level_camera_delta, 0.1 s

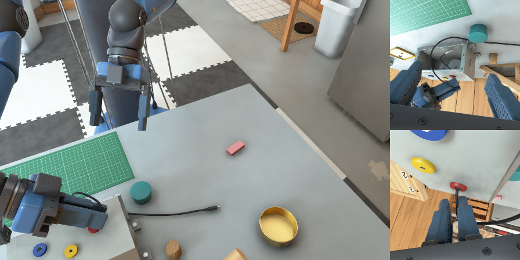R -172 483 235, 82 56 5, -33 41 85, 14. L -167 459 436, -10 69 -72, 99 0 -14, 94. Camera 616, -1 74 67, 100 1 0

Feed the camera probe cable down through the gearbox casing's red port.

R500499503485490498500 L500500500
